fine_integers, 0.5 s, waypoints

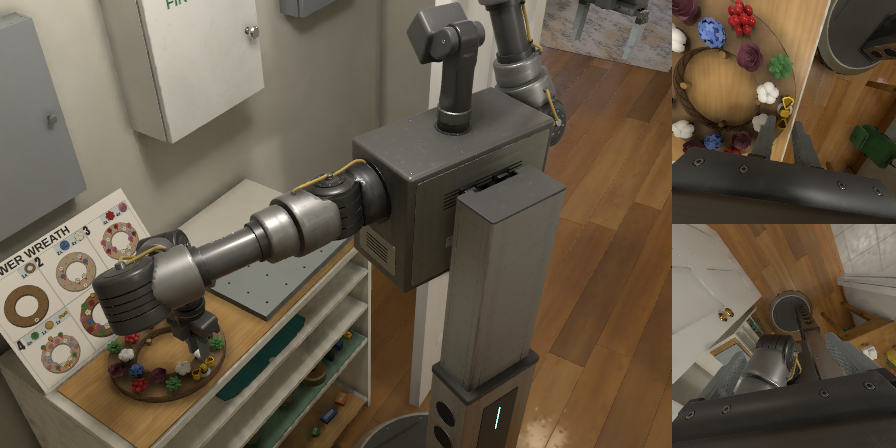R 31 -372 1486, 2 11 -99, -100 -7 -2, 110. L 241 514 940, 0 0 -100, -93 -37 0, 24. Base. Camera -736 764 2031, 67 -42 -62, -55 -83 -3
3117,-37215,148594,-22302,20811,921,11000,24113,51423,94025,-26019,17582,58,2402,0,0,0

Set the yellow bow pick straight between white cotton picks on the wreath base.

2966,-37224,148618,-22297,20804,909,11000,23929,51347,94054,-26030,17571,54,2402,-5,2,2
